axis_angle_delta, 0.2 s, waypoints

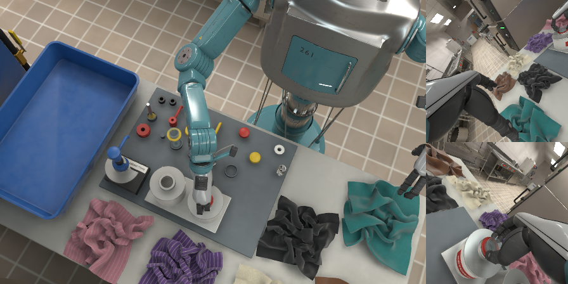R 619 -144 1044, -2 2 -100, 95 31 -2, 29, tips 15 24 124, 24 68 126, 6 69 125. L 381 318 1244, 0 0 -100, -100 0 0, 96, tips 15 12 123, 21 -106 124, 4 -106 125. Base. Camera 868 -6 2198, -34 -16 -93, -43 90 0

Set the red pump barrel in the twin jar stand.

right position: 0.0 0.0 -0.1; rotation: 0.02 -0.80 -0.60 0.1; gripper: 1.9; thumb: 0.0 0.5 -0.1; index: 0.0 -0.3 -0.1; middle: 0.0 -0.2 -0.1
left position: 0.0 0.0 0.0
